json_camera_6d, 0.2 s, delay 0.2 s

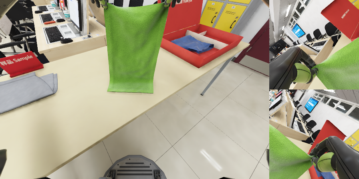R 111 -299 366, -4 27 96, -8 -96 26, 0, tips 15 50 121, 23 58 126, 3 56 125, -13 50 122, -27 52 110. L -105 -302 372, 5 27 96, -8 96 -27, 0, tips 16 -47 122, 16 -60 126, 4 -58 125, -13 -52 121, -28 -54 109. Base. Head 0 49. Camera 443, 0 -66 -75
{"right": {"position": [0.111, -0.299, 0.366], "rotation": [-0.996, 0.071, -0.062, -0.085, -0.961, 0.262], "gripper": 0.000, "thumb": [0.015, 0.050, 0.121], "index": [0.023, 0.058, 0.126], "middle": [0.003, 0.056, 0.125], "ring": [-0.013, 0.050, 0.122], "little": [-0.027, 0.052, 0.110]}, "left": {"position": [-0.105, -0.302, 0.372], "rotation": [0.996, 0.064, -0.069, -0.080, 0.961, -0.266], "gripper": 0.000, "thumb": [0.016, -0.047, 0.122], "index": [0.016, -0.060, 0.126], "middle": [0.004, -0.058, 0.125], "ring": [-0.013, -0.052, 0.121], "little": [-0.028, -0.054, 0.109]}, "base": [0.000, 0.000, 0.000], "head": [0.001, 0.849]}

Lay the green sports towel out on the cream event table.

{"right": {"position": [0.112, -0.309, 0.419], "rotation": [-0.996, 0.064, -0.057, -0.078, -0.954, 0.290], "gripper": 0.000, "thumb": [0.019, 0.074, 0.105], "index": [0.020, 0.035, 0.116], "middle": [0.004, 0.046, 0.121], "ring": [-0.013, 0.050, 0.122], "little": [-0.027, 0.053, 0.110]}, "left": {"position": [-0.104, -0.311, 0.425], "rotation": [0.996, 0.068, -0.064, -0.084, 0.950, -0.299], "gripper": 0.000, "thumb": [0.020, -0.074, 0.106], "index": [0.019, -0.037, 0.116], "middle": [0.004, -0.048, 0.121], "ring": [-0.013, -0.052, 0.121], "little": [-0.028, -0.053, 0.109]}, "base": [0.000, 0.000, 0.000], "head": [0.001, 0.847]}
